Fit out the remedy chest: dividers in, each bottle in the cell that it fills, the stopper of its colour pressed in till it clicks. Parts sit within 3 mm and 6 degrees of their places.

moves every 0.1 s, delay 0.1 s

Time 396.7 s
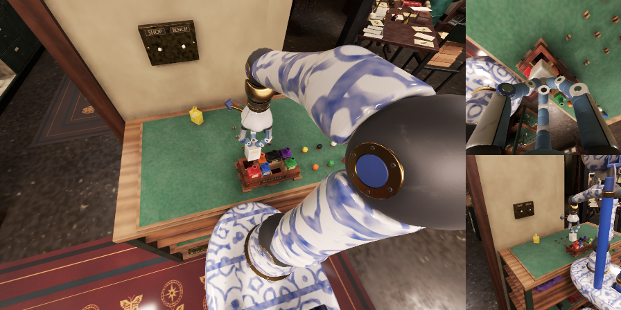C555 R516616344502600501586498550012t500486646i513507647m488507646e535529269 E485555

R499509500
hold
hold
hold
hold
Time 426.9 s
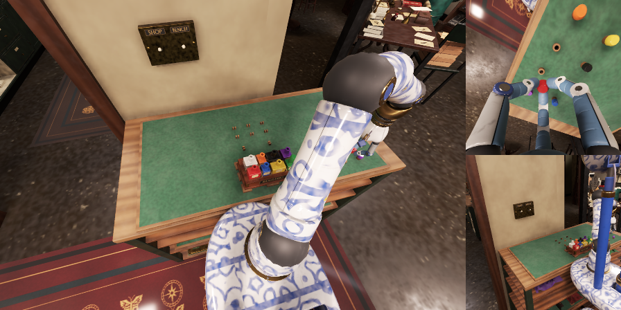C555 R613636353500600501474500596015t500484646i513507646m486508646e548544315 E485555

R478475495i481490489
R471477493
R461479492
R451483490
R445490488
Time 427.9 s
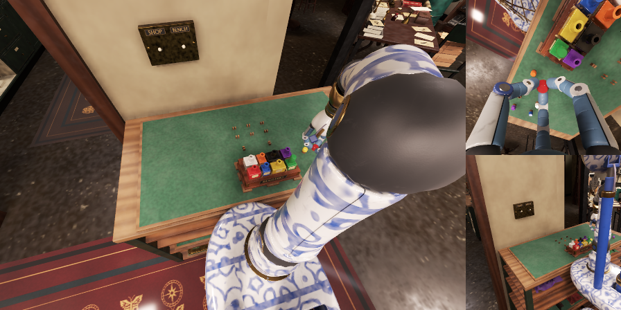C555 R565620342501600501474500596015t500484646i512507646m486508646e532529275 E485555

R442502488
R442503487
R444504487
R449505489
R455508491
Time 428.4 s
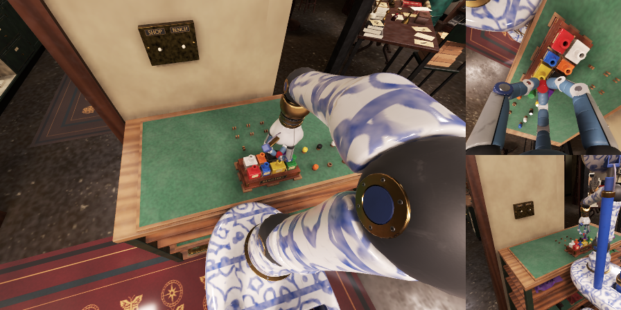C555 R534621336502600501473500596015t500484646i512507646m486508646e534530260 E485555

R462511492
R472514494
R483517496
R491515499
R497508500
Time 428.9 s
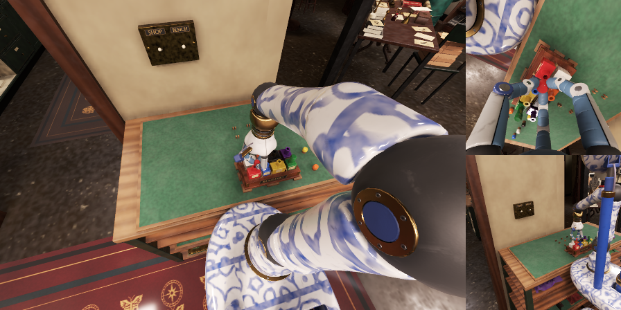C555 R519627332501600501473500596015t500484646i512507646m486508646e533530260 E485555

hold
hold
hold
hold
R500503502500500499500t500521488i473486481m527485480
R499505504500500498500t500526483i467483474m533481473
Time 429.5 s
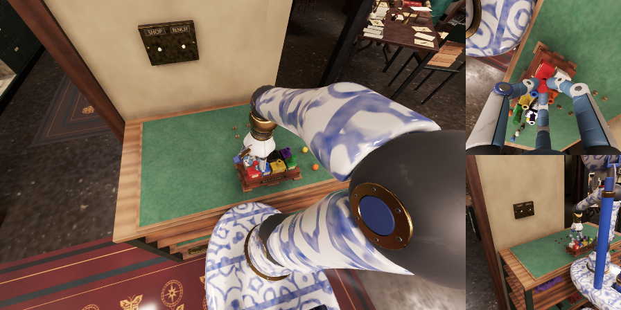C555 R519628332501600501473500596015t500484646i512507646m486508646e533530261 E485555

R499505503t500527483i467482473m533481472
R500504501
R500506499
R500508500m533480472
R500510500
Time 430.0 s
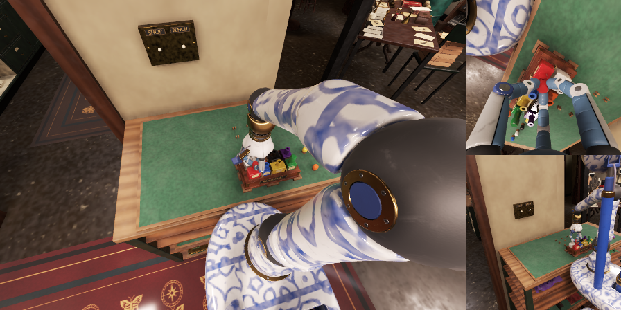C555 R518631333502600501473500596014t500485645i512507646m486508646e532529263 E485555

R500511500
R500512500500501500500
R500515500
R500515500i467481472m533481473
R500513500
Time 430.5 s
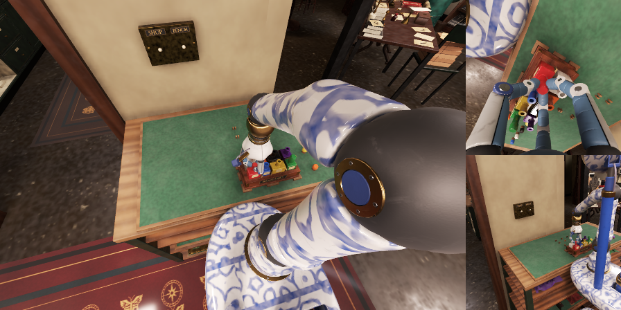C555 R518634334502600501474500597013t500485645i511507645m486508645e531529266 E485555

R500508500
R500502500
R500499500
R501497500
hold
R500499500
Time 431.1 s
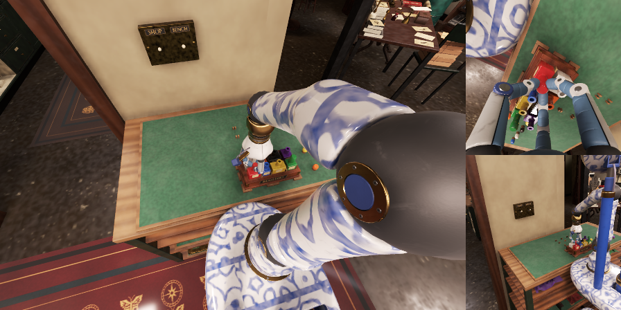C555 R518633333502600500474500597014t500485645i511507645m486508645e531529265 E485555

hold
hold
hold
R500503501t500514493i482489489m519489489
R500505500t500501500i499500500m501500500
R500504500t500499500i501500500m499500500
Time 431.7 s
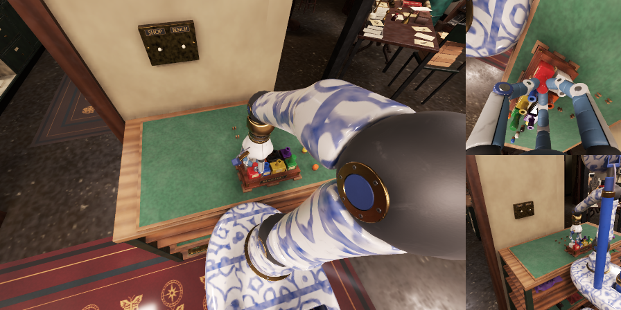C555 R518633333502600500474500597014t500484645i512507646m486508646e531529265 E485555

R500501500t500499500i501501500m499501500
R500492500t500499499i501501499m499501499
R503482502t500498499i501501499m499501499
R516482509
R531489518t500499500i504502500m499501500
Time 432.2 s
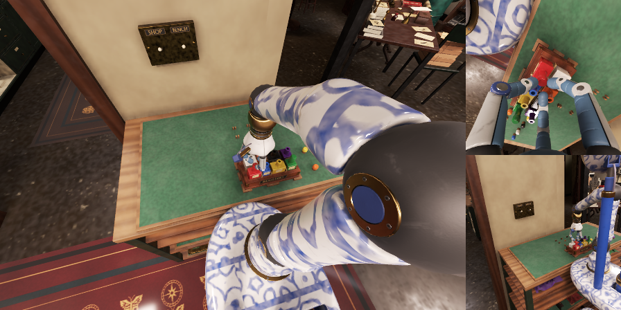C555 R520628334502600501474500597020t500481645i514508645m483509645e532529263 E485555

R542495524t500499501i504502501m498501501
R548497527t500498501i504502501
R551499530500500500500t500498501
R553501531m499501501
R554505531
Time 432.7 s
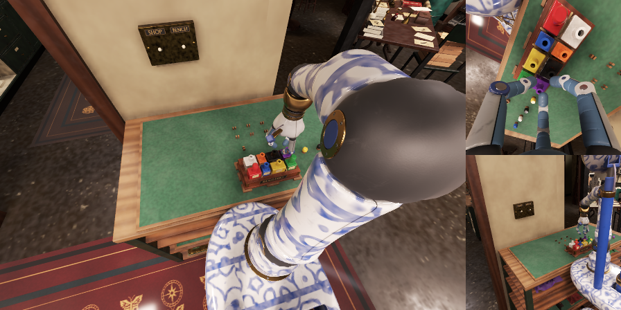C555 R544625348501600500474501597026t500479646i518510646m482510646e530529274 E485555

R553508530501500500500
R548513527
R541518523
R533522519
R524525514
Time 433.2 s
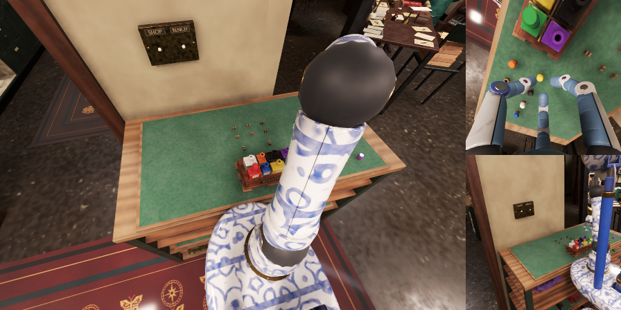C555 R570630362500600500474500597027t500479646i518511646m481511647e531533298 E485555

R517529510e504511526
R511532507e503511523
R506530503500500500500
R502524500
R501514500
